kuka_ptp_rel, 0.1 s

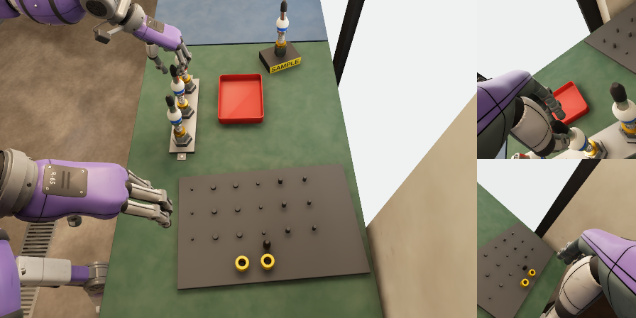R joints 135 30 -66 118 -96 110 -96, 417 -46 381, 0 0 -100, 100 0 0, 96, tips 15 -12 123, 21 106 124, 4 106 125, -13 107 122. L joints 140 87 -111 106 85 -56 11, 488 404 189, 1 0 -100, -99 16 -1, 21, tips 16 -28 124, 24 -64 125, 6 -64 125, -10 -43 56. Torso joints 442. Base. Camera 558 -250 806, 6 51 -86, 98 -18 -4

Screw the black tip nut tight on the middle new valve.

R: PTP_REL {A1 0.01, A2 0.03, A3 0.03, A4 0.05, A5 0.03, A6 0.01, A7 0.03}
L: PTP_REL {A1 0.03, A2 0.04, A3 0.01, A4 0.07, A5 -0.03, A6 -0.03, A7 0.03}
L: GRIP(22.6)
L: SET_ring({ring_x 0.0, ring_y 1.0, ring_z 2.5})
